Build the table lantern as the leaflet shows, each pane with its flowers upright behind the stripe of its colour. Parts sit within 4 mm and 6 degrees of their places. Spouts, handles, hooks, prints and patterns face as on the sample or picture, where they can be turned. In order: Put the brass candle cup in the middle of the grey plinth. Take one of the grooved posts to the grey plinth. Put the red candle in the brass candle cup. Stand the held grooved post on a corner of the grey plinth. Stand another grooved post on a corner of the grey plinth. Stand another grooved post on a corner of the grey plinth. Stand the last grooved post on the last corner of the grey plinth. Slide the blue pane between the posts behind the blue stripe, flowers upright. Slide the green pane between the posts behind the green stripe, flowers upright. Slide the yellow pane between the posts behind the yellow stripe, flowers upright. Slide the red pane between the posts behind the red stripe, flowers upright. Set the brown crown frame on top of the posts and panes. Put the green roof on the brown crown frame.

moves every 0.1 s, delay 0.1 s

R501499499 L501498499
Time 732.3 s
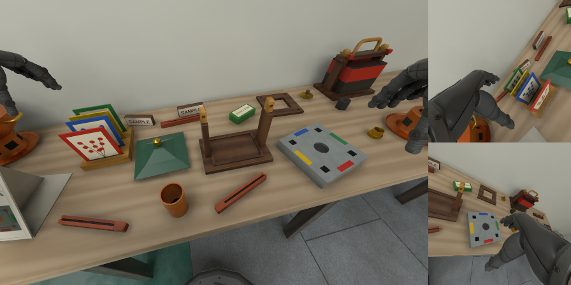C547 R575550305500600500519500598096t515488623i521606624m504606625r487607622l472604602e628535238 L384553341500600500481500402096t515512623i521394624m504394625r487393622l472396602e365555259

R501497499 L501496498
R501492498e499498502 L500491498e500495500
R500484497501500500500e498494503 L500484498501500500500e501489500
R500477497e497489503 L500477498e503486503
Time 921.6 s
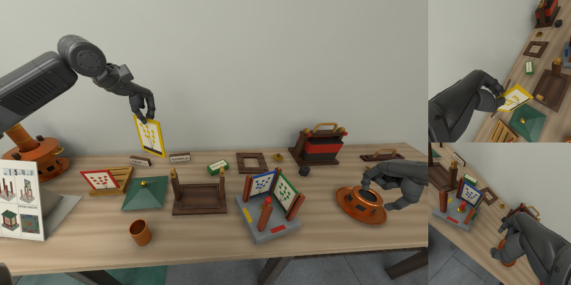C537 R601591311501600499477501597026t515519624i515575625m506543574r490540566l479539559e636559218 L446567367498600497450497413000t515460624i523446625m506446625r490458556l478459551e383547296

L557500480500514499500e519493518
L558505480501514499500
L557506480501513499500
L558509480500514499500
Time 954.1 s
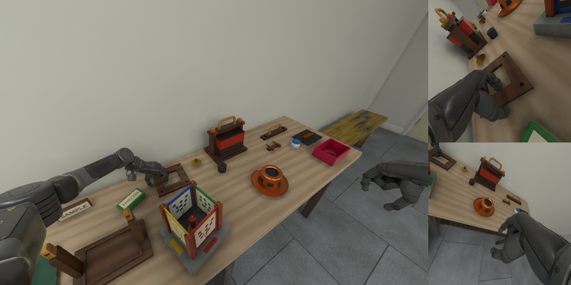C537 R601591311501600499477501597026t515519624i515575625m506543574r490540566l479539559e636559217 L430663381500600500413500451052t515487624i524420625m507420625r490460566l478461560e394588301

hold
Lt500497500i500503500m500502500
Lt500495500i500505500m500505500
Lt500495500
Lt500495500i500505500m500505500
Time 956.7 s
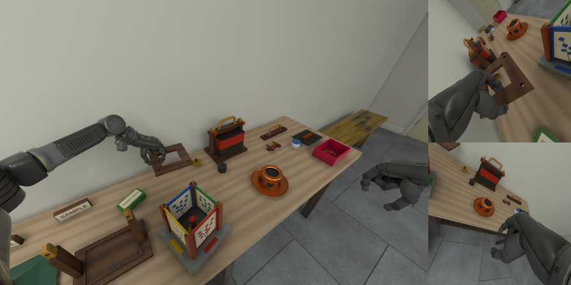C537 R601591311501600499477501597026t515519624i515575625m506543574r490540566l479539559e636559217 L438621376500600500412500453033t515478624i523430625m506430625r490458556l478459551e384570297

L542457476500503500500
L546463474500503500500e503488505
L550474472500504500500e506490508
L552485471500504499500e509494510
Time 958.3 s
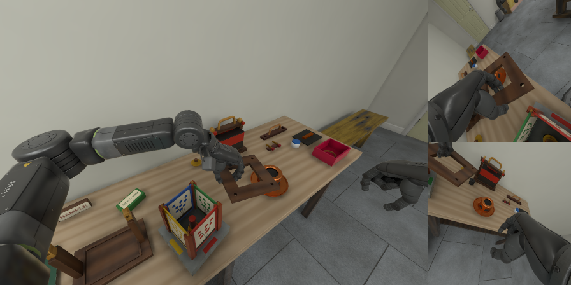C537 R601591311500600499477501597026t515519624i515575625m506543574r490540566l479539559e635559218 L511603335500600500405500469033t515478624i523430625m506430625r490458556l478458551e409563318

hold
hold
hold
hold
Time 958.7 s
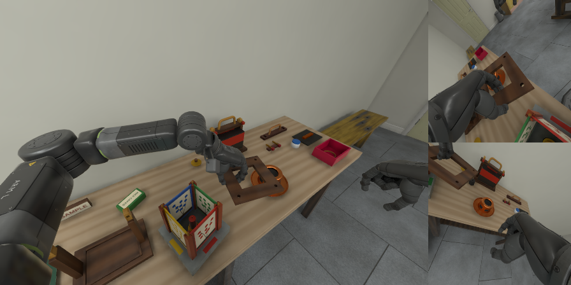C537 R601591311501600500477501597026t515519624i515575625m506543574r490540566l479539559e636559218 L512603334500600500405500469033t515478624i523430625m506430625r490458556l478458551e411564318

hold
hold
L498499500
L497499500
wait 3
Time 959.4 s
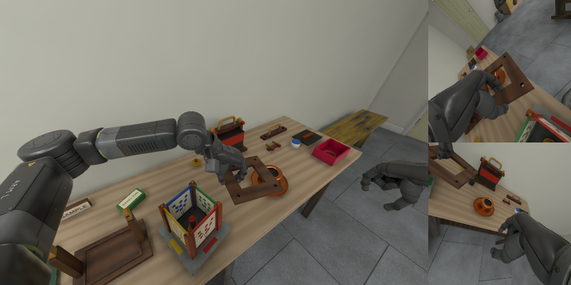C537 R601591311501600499477501597026t515519624i515575625m506543574r490540566l479539559e636559218 L512603335500600500405500469033t515478624i523430625m506430625r490458556l478458551e411564318

B500500501
B498499508
B495497521
B491495537
B488492551
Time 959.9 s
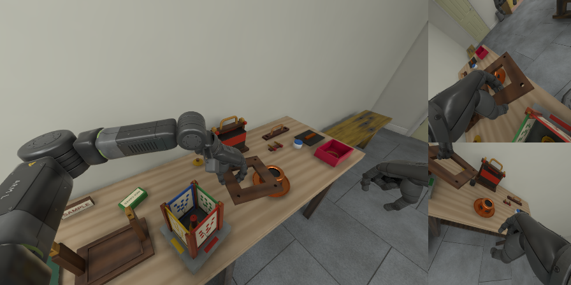C537 R601592311500600499477501597026t515519624i515575625m506543574r490540566l479539559e636559217 L512603334500600500405500469033t515478624i523430625m506430625r490458556l478458551e411564318

B485491563
B483489571
B482489575
B482488577
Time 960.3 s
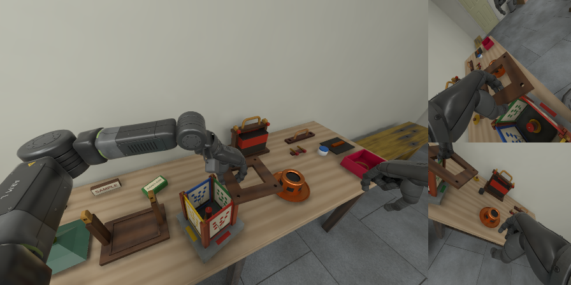C537 R601591311500600499477501597026t515519624i515575625m506543574r490540566l479539559e636559220 L512603334500600500405500469033t515478624i523430625m506430625r490458556l478458551e409564315

B483489574
B485490568
B487491559
L499499500 B489493547
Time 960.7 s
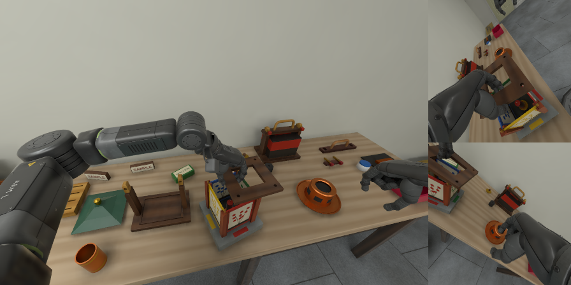C537 R601591312500600499477501597026t515519624i515575625m506543574r490540566l479539559e636559218 L512603335501600500405500469033t515478624i523430625m506430625r490458556l478458551e411564319

B492495532
B496498516
hold
L499499501500500500500
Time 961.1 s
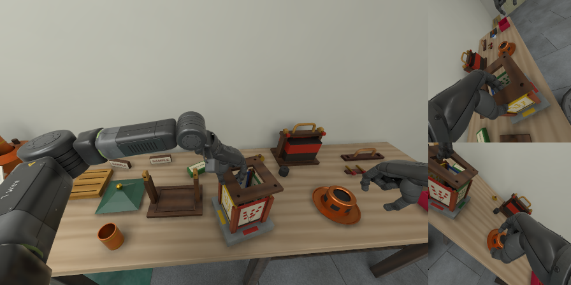C537 R601591312501600500477501597026t515519624i515575625m506543574r490540566l479539559e636559218 L512603335501600500405501469033t515478624i523430625m506430625r490458556l478458551e410564319

hold
hold
Lt501478494i499511497m499512495r500499500
hold
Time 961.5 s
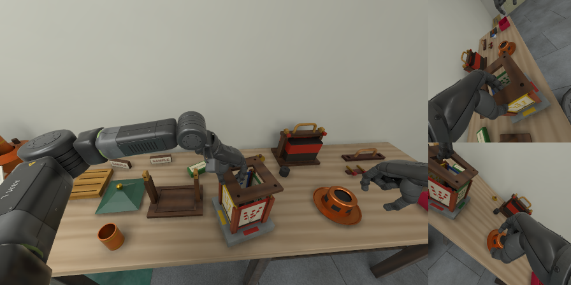C537 R601591311501600499477501597026t515519624i515575625m506543574r490540566l479539559e636559217 L512603334500600500405500469033t515478624i523430625m506430625r490458556l478458551e411564318

hold
hold
L498504500
L498509500501500499500
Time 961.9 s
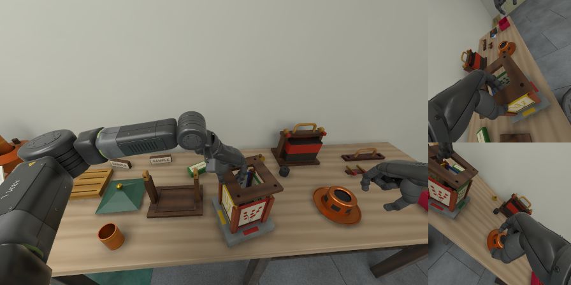C537 R601591311500600499477501597026t515519624i515575625m506543574r490540566l479539559e636559218 L512603335500600500405500469033t515478624i523430625m506431625r490457556l478458551e411564318

L498517499
L498519499501499498500
L498517499
L498510500
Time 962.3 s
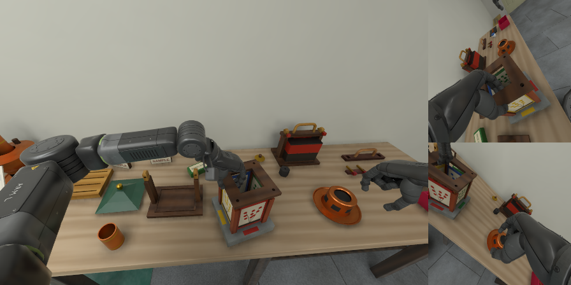C537 R601591311500600499477501597026t515519624i515575625m506543574r490540566l479539559e636559218 L511610335501600501405502469033t515478624i523431625m506431625r490457556l478458551e410567318

hold
hold
L499499499
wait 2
L499500499
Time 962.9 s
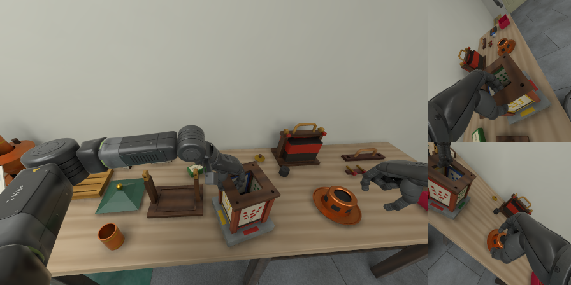C537 R601591311500600499477501597026t515519624i515575625m506543574r490540566l479539559e636559218 L511612335502600501405502468033t515478624i523431625m506431625r490457556l478458551e409569317

L499501500
L499502500
L499502500
L499504499
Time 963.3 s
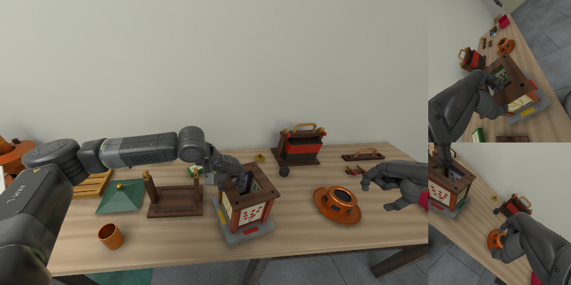C537 R601591311500600499477501597026t515519624i515575625m506543574r490540566l479539559e636559218 L512612335502600501405502468033t515478624i523431625m506431625r490457556l478458551e410569317

L499506499
L499508499
L498507500
L498505500
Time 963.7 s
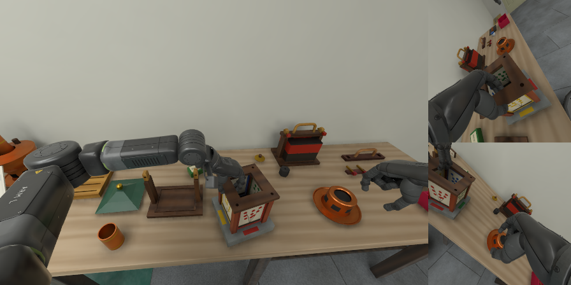C537 R601591311500600499477501597026t515519624i515575625m506543574r490540566l479539559e636559218 L512615335502600501405502468033t515478624i523431625m506431625r490457556l478458551e410570317

L498503500500500499500
hold
hold
hold
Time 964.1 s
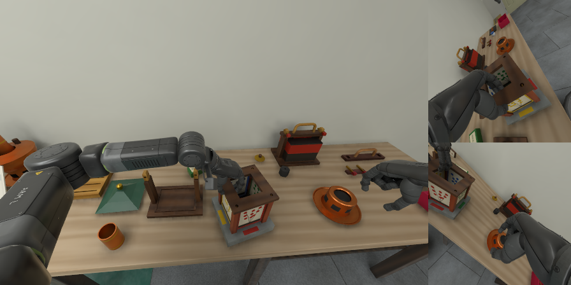C537 R601591311500600500477501597026t515519624i515575625m506543574r490540566l479539559e636559218 L512616335502600501405503468034t515479624i524430625m506430625r490457556l478458551e409571317

L499501500t501488498i500506499m500506498
Lt499500500i500501500m500501500
Lt500501500i500499500m500499500
Lt500501500i500498500m500498500
Lt500501500i500498500m500498500
Lt500502500i500497500m500497500
Lt500507500i500493500m500493500r500502503l500500502
Lt500506500i500493500r500503504l500501503
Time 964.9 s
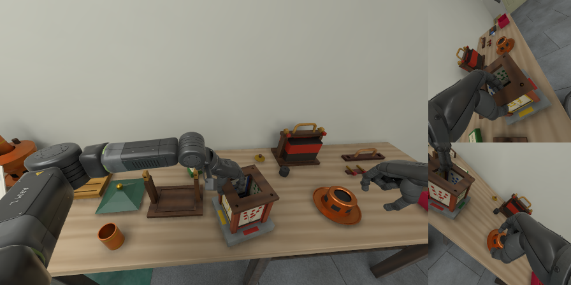C537 R601591311500600499477501597026t515519624i515575625m506543574r490540566l479539559e636559218 L512617335503600501405503468039t514481624i524428626m506428625r490457556l478458551e409571317

Lt501503500m500495500r500502506l501503504
Ll501502505
Ll500500503
Lr500500502l500500503
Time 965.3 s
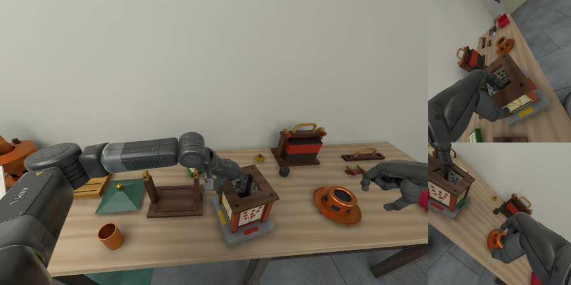C537 R601591311500600499477501597026t515519624i515575625m506543574r490540566l479539559e636559218 L512617335503600501405503469050t515486624i524421625m506421625r490460562l479461556e409571317

L499495500r500500502
L499487500r500500502
L495479500r500500502l501500502
L488475502r500500502
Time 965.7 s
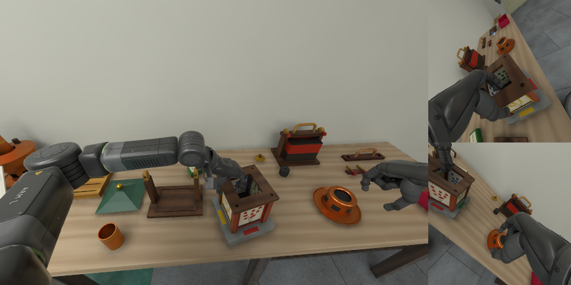C537 R601591311500600499477501597026t515519624i515575625m506543574r490540566l479539559e636559218 L512616335503600501405503468050t515486624i524421625m506421625r490460564l478461558e409571317

L475480505500498500500
L460488510500497501500e470491484
L448496512500496501500e460493476
L442499514500496500500e459495471
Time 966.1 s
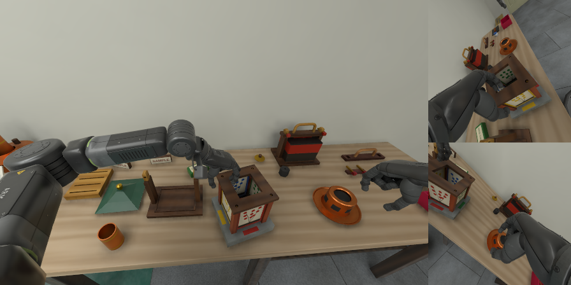C537 R601591311500600499477501597026t515519624i515575625m506543574r490540566l479539559e635559218 L503608337502600501406502467050t515486624i524421625m506421625r490460566l479461560e402567314

L440500514499496500500e460497468
L439499515499496500500e462496466
L439500515499495501500e466496466
L441499514500495501500e469494466
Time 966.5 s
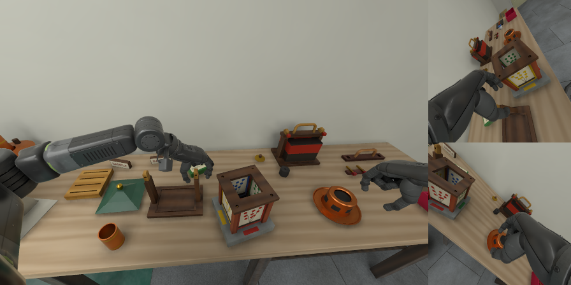C537 R601591311501600500477501597026t515519624i515575625m506543574r490540566l479539559e636559218 L482608343502600501408502462050t515486624i524421625m506421625r490460566l479461560e387565302

L440499514500495501500
L440499515500496500500
L440499515500496500500
L440500515500496501500
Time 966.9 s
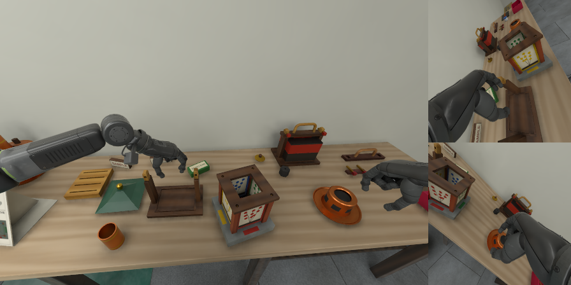C537 R601591311501600500477501597026t515519624i515575625m506543574r490540566l479539559e636559218 L459607348501600501410502456050t515486624i524421625m506421625r490460566l479461560e376563289

L440500515499495501500
L440500515499495501500
L440500515500496501500
L440499515500496501500
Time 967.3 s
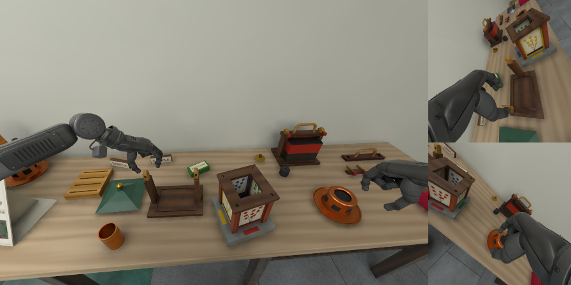C537 R601591311501600500477501597026t515519624i515575625m506543574r490540566l479539559e636559218 L436608354501600500413501451050t515486624i524421625m506421625r490460566l479461560e371562280

L441501515500496500500
L441506515500495500500
L443516514500495501500
L447528513500496501500
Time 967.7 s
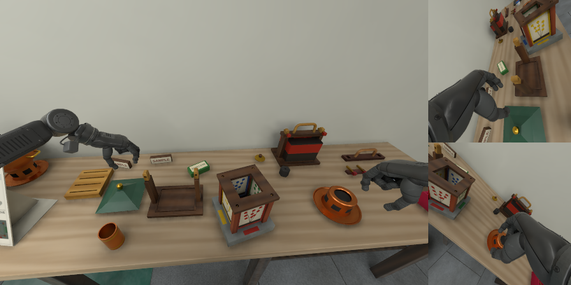C537 R601591311501600500477501597026t515519624i515575625m506543574r490540566l479539559e636559218 L414608360501600500416501446050t515486624i524421625m506421625r490460566l479461560e369562275

L457541511499497501500
L468551509500498501500e504507508
L481553505500498501500
L491549503
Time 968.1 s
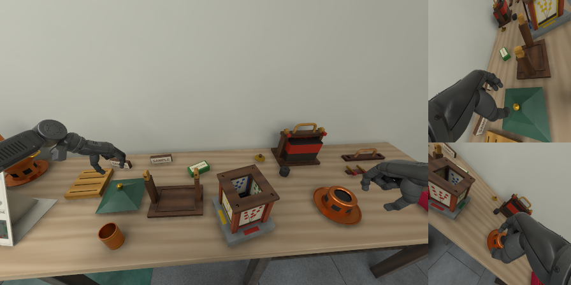C537 R601591311501600500477501597026t515519624i515575625m506543574r490540566l479539559e636559218 L396622364500600500418500442050t515486624i524421625m506421625r490460566l479461560e370564277

L498536500
L501521500
L500507500
L501501500
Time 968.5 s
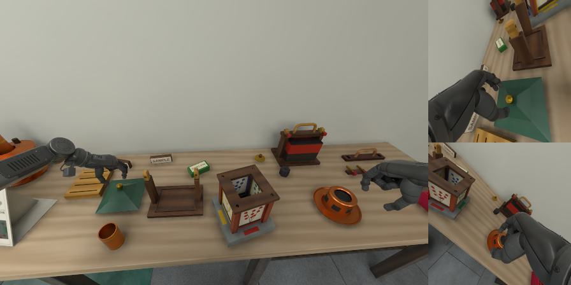C537 R601591311501600499477501597026t515519624i515575625m506543574r490540566l479539559e636559218 L393638364500600500419500441050t515486624i524421625m506421625r490460566l479461560e372567279

hold
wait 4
L501499500
L502498500
hold
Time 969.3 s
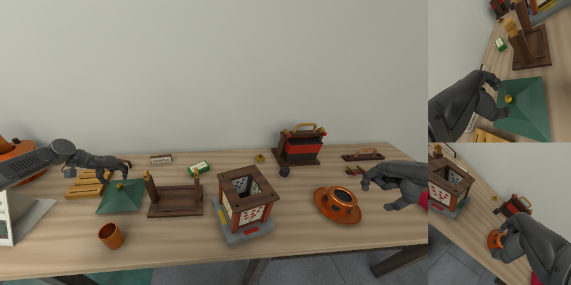C537 R601591311501600500477501597026t515519624i515575625m506543574r490540566l479539559e636559218 L394638364500600500419500441050t515486624i524421625m506421625r490460566l479461560e372568280

hold
hold
L500505500t500497500i500503500m500502500
L500511500t500495500i500505500m500505500
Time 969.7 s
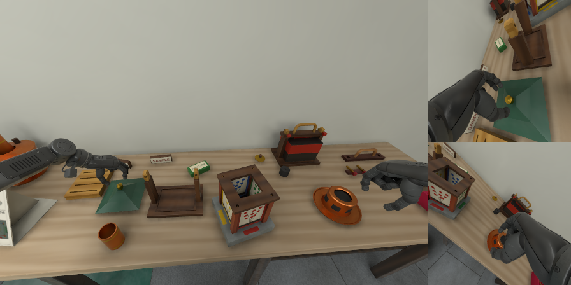C537 R601591311501600500477501597026t515519624i515575625m506543574r490540566l479539559e636559218 L394638365500600500419500441050t515486624i524421625m506421625r490460566l479461560e372568279

L501520500i500505500
L501524499t500496500i500504500m500504500
L500521499t500496500m500501500r500500499l500500499
L500514499t500499500m500501500r501500500
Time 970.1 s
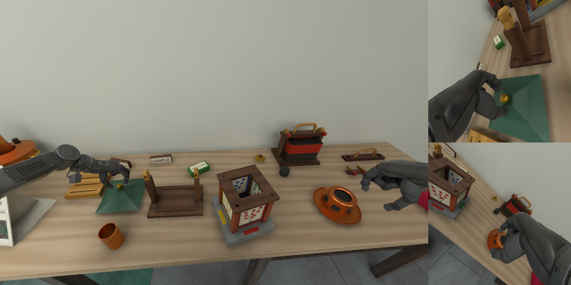C537 R601591311501600500477501597026t515519624i515575625m506543574r490540566l479539559e636559218 L394646364500600500419500441039t515481624i524427626m506426625r490460566l479461560e373570281

L501506500t500497500i500503500m500502500r500500499
Lt499500500i500501500m501501500r500500501
L500499500i500499500
hold
Li500499500
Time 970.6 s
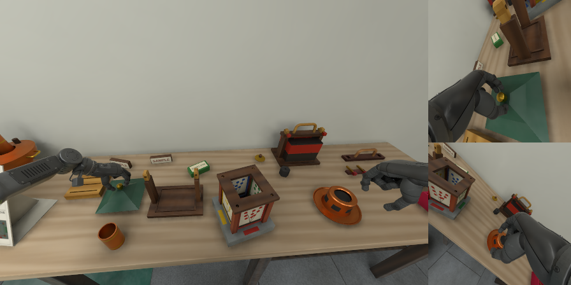C537 R601591311501600500477501597026t515519624i515575625m506543574r490540566l479539559e636559218 L394649364500600500419500441037t515479625i524428626m507427625r490460566l479461559e373572282

Lt500495500i500506500m500505500
Li500506500
Lt500495500i500506500
Lt500495500i500506500m500505500
Lt500496500i500506500
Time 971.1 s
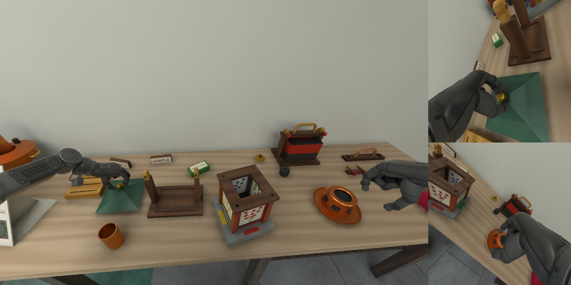C537 R601591311501600500477501597026t515519624i515575625m506543574r490540566l479539559e636559218 L394649364500600500419500441027t515474625i524433626m507432625r490460566l479461559e373571282

Lt500495500i500506500m500505500
Lt500495500i500506500m500505500
Lt500500499i500501499m500505500
Lt500497499i499503499m499500500
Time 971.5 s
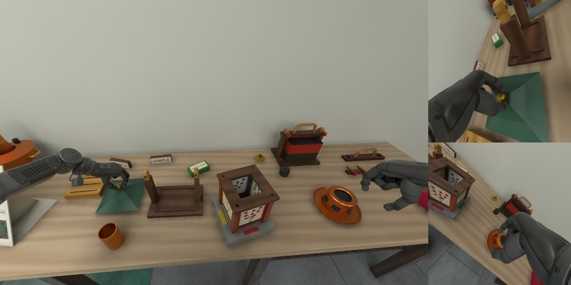C537 R601591311501600500477501597026t515519624i515575625m506543574r490540566l479539559e636559218 L394648364500600500419500441018t515471625i524438626m507437625r490460566l479461559e373571282

Lt501488497i499506498m499503498r500500498l500500499
Lt502479494i498510497m499506497r500500497l500500497
Lt502481495l501500497
L500495500i498510497m500507497r500500497
L500487500r500500497l501499498
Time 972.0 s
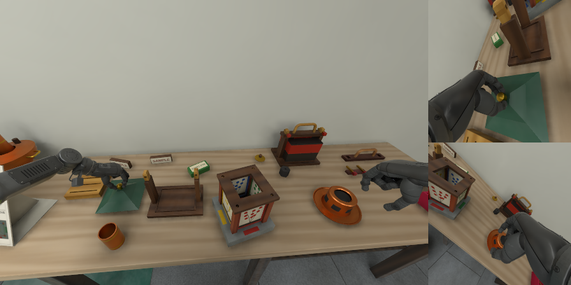C537 R601591311501600500477501597026t515519624i515575625m506543574r490540566l479539559e636559218 L394649364500600500419500441016t514469624i524439626m506438625r490460564l479461557e373571282

L500475500i498511497l501499498
L501464500t502482494i498511496m500508497r500500497l500500498
L501455500t502481494i498512496r500500497l500500498
L501447500t503478492i498513495m500509496l500500498
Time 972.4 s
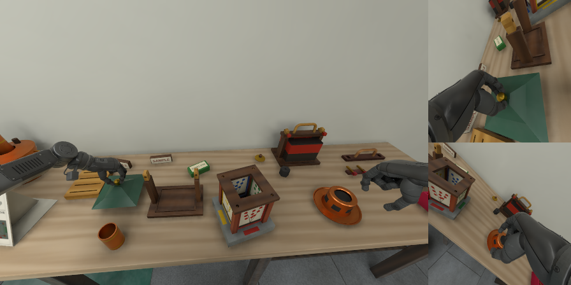C537 R601591311501600499477501597026t515519624i515575625m506543574r490540566l479539559e636559218 L394639364500600500419500441016t514469624i524439626m506438625r490460560l479460554e372569280

L501443500t503477492m500510496r500499497l500499498
L501439500
L504438499l500499499
L511438498r499499499l500499499
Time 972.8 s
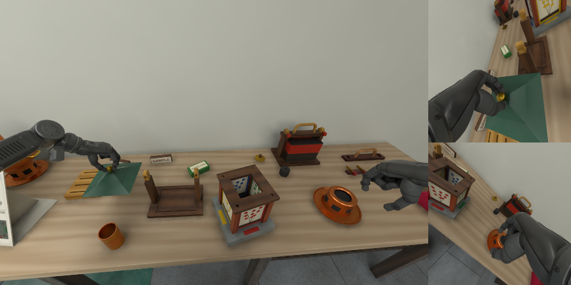C537 R601591311501600499477501597026t515519624i515575625m506543574r490540566l479539559e636559218 L394618365500600500419500441015t514469624i524439626m507438625r490459557l479459552e370564277

L521441496
L532445494500499500500e499490500
L539450492500498500500r500498499e500490503
L544453491500498500500e502491505
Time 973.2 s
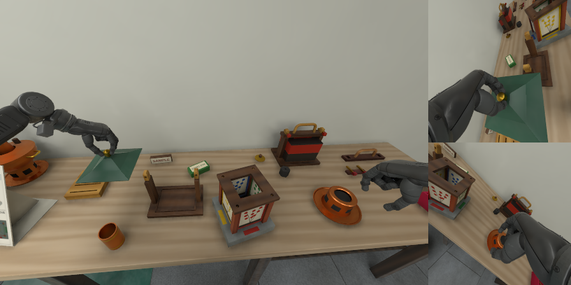C537 R601591311501600499477501597026t515519624i515575625m506543574r490540566l479539559e636559218 L403596363500600500420500441015t514469624i524439626m507438625r490458557l478459551e370560276

L545454491499498499500
L546453492500498499500
L545454492500498500500
L545454492500498500500
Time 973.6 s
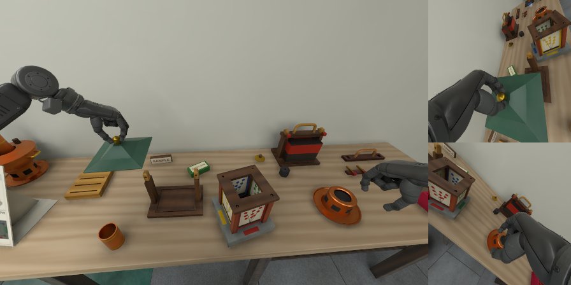C537 R601591312501600500477501597026t515519624i515575625m506543574r490540566l479539559e636559218 L419579360500600500421500438015t514469624i524439626m507438625r490457556l478459551e371557279

L545455491499498500500
L547456491500498500500e516484524
L551463490500497500500
L556473489500497500500
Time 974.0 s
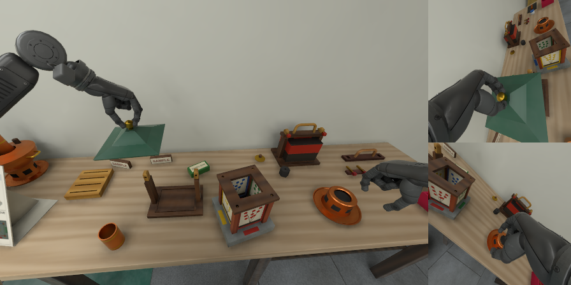C537 R601591311501600499477501597026t515519624i515575625m506543574r490540566l479539559e636559218 L437562356500600500423500436015t514469624i524439626m507438625r490457556l478459551e376553288

L560486488499497499500
L560495489500498499500
L559504489500497500500
L559513488500497500500e524493523
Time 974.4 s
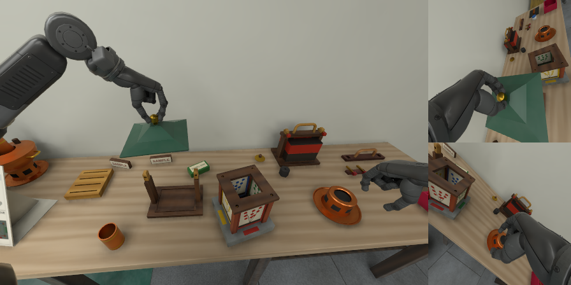C537 R601591311501600499477501597026t515519624i515575625m506543574r490540566l479539559e636559218 L459557352500600500425500433015t514469624i524439626m507438625r490457556l478459551e384549298

L558522488500497500500
L555528489500498499500
L553531489500498499500
L552532489500497499500t504477491m499510495
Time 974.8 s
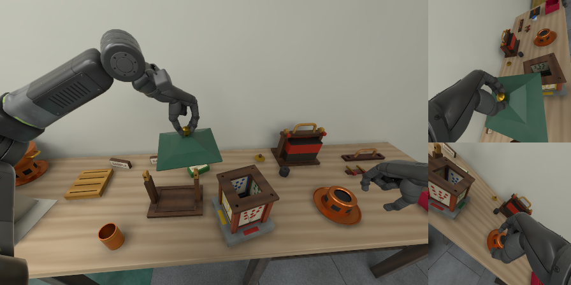C537 R601591311501600499477501597026t515519624i515575625m506543574r490540566l479539559e636559218 L481566348500600500428500431015t514469624i524439626m507438625r490457556l478459551e393547307

L553532489
L553532489500497500500e539503523
L552532489
L552532489501497500500
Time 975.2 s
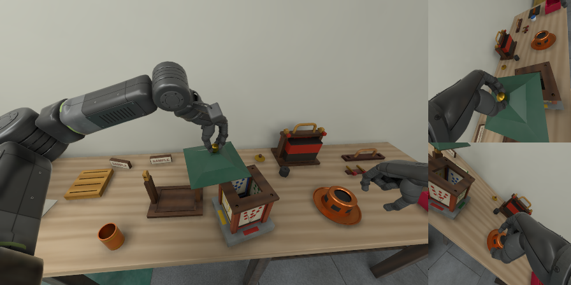C537 R601591311501600499477501597026t515519624i515575625m506543574r490540566l479539559e636559218 L499577344500600499430500428015t515469624i524439626m506439625r490457556l478459551e406550316

L550532490
L548529490501497499500
L539524492
L524514494
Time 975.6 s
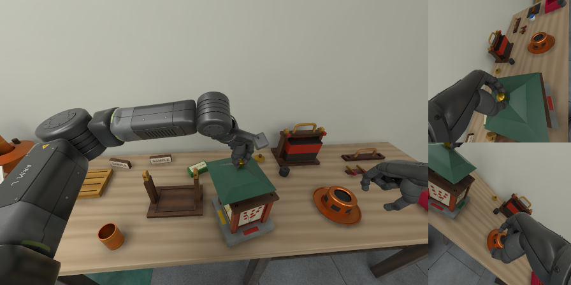C537 R601591311501600499477501597026t515519624i515575625m506543574r490540566l479539559e636559218 L519590341500600500432500426015t515469624i524439626m506439625r490457556l478459551e423553323

L510506497
L502501499
hold
hold
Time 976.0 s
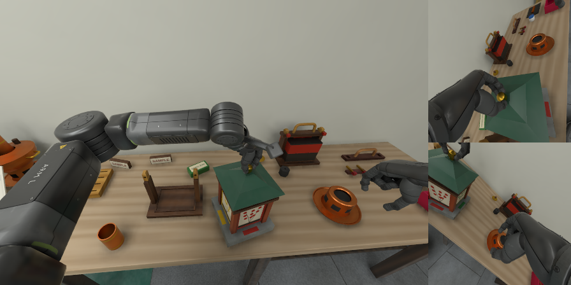C537 R601591311501600499477501597026t515519624i515575625m506543574r490540566l479539559e635559218 L525594339500600500433500425015t515469624i524439626m506439625r490457556l478459551e429555324

hold
hold
hold
L497498498
hold
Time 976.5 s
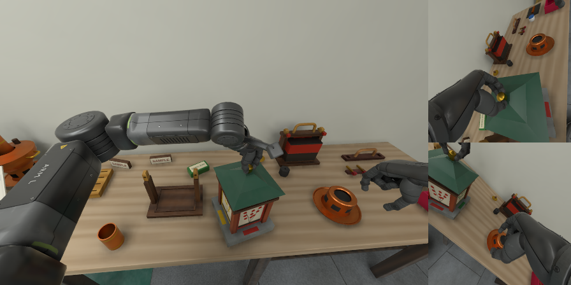C537 R601591311500600499477501597026t515519624i515575625m506543574r490540566l479539559e635559218 L526594339500600500433500426015t515469624i524439626m506439625r490457556l478459551e430555324

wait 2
Lt503478492i497514495
hold
L498499499
L498501500
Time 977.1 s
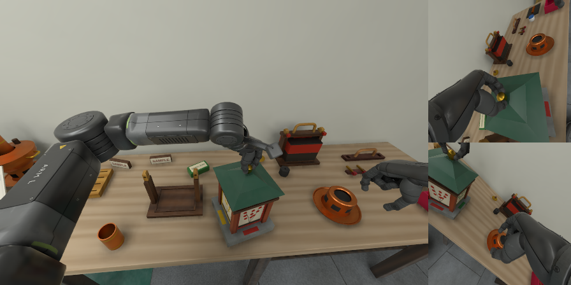C537 R601591311500600499477501597026t515519624i515575625m506543574r490540566l479539559e635559218 L525594339500600500433500426015t515469624i524439626m506439625r490457556l478459551e429555324

L498503500500500499500
L499504500e500501500
L499503500500500499500e500501500
L499501500500500499500e500500500
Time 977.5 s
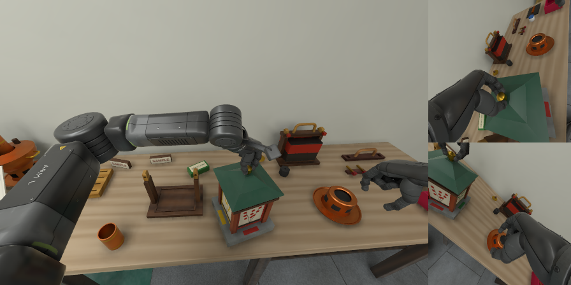C537 R601591311501600499477501597026t515519624i515575625m506543574r490540566l479539559e636559218 L525595339501600500433501426015t515469624i524439626m506439625r490457556l478459551e429556324

Le500501500
hold
L499499499
hold
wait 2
